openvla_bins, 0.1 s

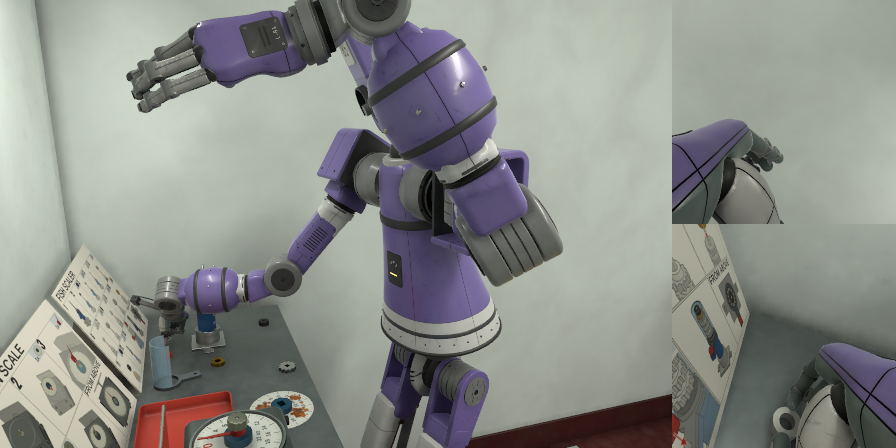R -471 332 1378, -20 95 23, 0 -23 97, 12, tips 17 27 107, 18 65 108, 6 43 65, -10 42 57. L -166 -162 555, -69 25 68, 64 -22 73, 96, tips 15 12 123, 21 -106 124, 4 -106 125, -13 -107 122. Base. Camera 648, -1 -97 -24

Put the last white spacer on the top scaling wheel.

121 113 120 127 120 136 23 128 127 128 128 129 129 128 128 128 128 128 128 128 128 128 128 128 128 255 128 128 128 128 128 128 128 128 128 128 128 128 128 128 128
